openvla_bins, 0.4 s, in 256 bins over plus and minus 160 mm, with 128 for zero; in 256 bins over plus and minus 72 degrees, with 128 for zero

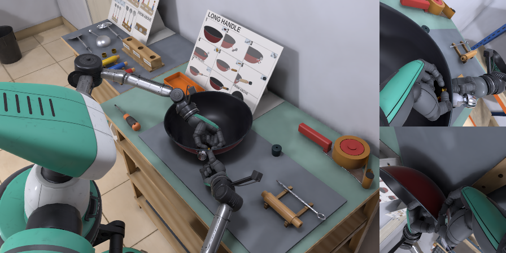R 60 83 1180, -41 -78 48, 19 44 88, 0, tips 19 36 107, 20 54 108, 6 45 63, -10 43 56, -22 42 50. L 65 83 1183, 0 91 -41, -96 -12 -26, 6, tips 19 -30 107, 20 -58 107, 6 -45 63, -10 -43 56, -22 -42 51. Base. Camera 952, -8 -73 -68

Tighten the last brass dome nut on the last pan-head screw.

128 128 128 128 128 128 1 128 128 128 128 128 128 128 128 128 128 128 128 128 128 128 126 128 128 127 83 150 15 127 127 128 128 127 129 128 128 128 128 128 128 128 128 128 128 128 128
